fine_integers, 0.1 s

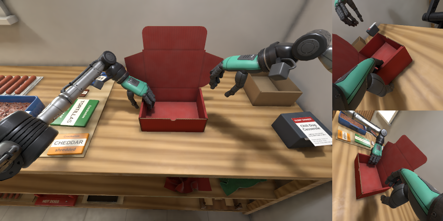R 498 -154 1043, 11 13 -99, 61 78 17, 35, tips 15 22 124, 21 72 125, 4 72 125, -12 72 122, -27 75 109. L 557 132 889, -2 -5 -100, 18 98 -5, 41, tips 15 -27 124, 22 -84 125, 5 -81 125, -13 -77 121, -28 -92 108. Base. Head 3 43. Camera 117 4 1345, 68 3 -73, 5 -100 0
49759,-15412,104309,9981,29068,2489,3465,1505,2238,12433,2110,7194,12507,365,7212,12535,-1238,7207,12174,-2702,7475,10894,55653,13156,88859,-2813,-31129,805,4099,1529,-2667,12412,2151,-8421,12546,458,-8111,12520,-1294,-7695,12107,-2761,-9197,10807,0,0,0,454,7446

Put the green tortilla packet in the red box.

49770,-15389,104319,9982,29069,2488,3512,1511,2224,12435,2108,7201,12505,367,7228,12541,-1240,7258,12176,-2709,7529,10894,55656,13151,88866,-2815,-31131,806,4236,1484,-2203,12460,2151,-7921,12546,358,-7811,12520,-1294,-7295,12107,-2761,-8897,10907,-1,-2,-1,453,7441
